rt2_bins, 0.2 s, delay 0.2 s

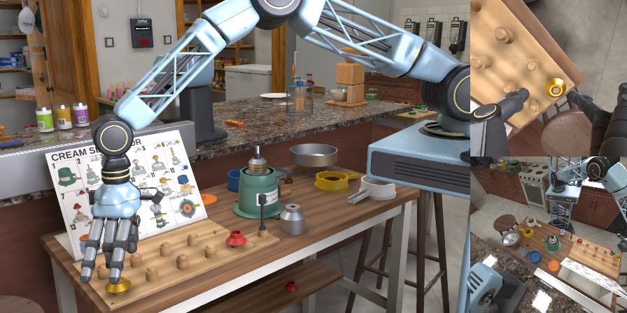R 542 661 84, -3 2 -100, -57 82 3, 74, tips 0 -50 176, 30 125 157, 0 47 178, -30 124 157. Base. Camera -263 1158 573, 65 -71 -28, -74 -67 -3

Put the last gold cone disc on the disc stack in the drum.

0 128 129 127 128 128 128 131 128 128 128 128 128 128 128 128 128 128 128 128 128 128 128
